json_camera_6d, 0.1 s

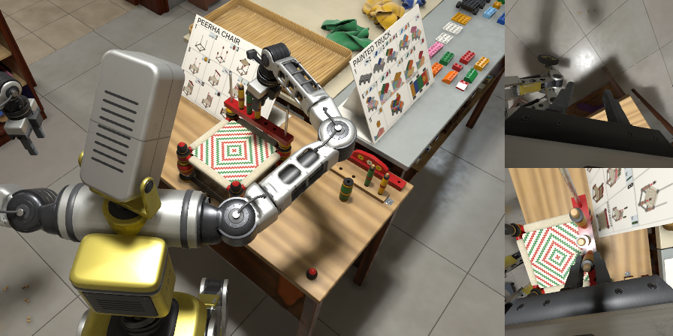R 18 -191 1344, -20 46 86, 66 -59 47, 19. L -612 -72 1277, 0 62 79, 1 -79 62, 54. Base. Camera 1899, 0 -62 -78
{"right": {"position": [0.018, -0.191, 1.344], "rotation": [-0.726, -0.663, 0.185, 0.657, -0.588, 0.472], "gripper": 0.019}, "left": {"position": [-0.612, -0.072, 1.277], "rotation": [-1.000, -0.010, 0.010, 0.015, -0.786, 0.618], "gripper": 0.054}, "base": [0.000, 0.000, 0.000]}

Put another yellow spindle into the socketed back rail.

{"right": {"position": [0.018, -0.190, 1.345], "rotation": [-0.726, -0.662, 0.186, 0.657, -0.588, 0.473], "gripper": 0.040}, "left": {"position": [-0.612, -0.072, 1.277], "rotation": [-1.000, -0.010, 0.010, 0.015, -0.786, 0.618], "gripper": 0.054}, "base": [0.000, 0.000, 0.001]}
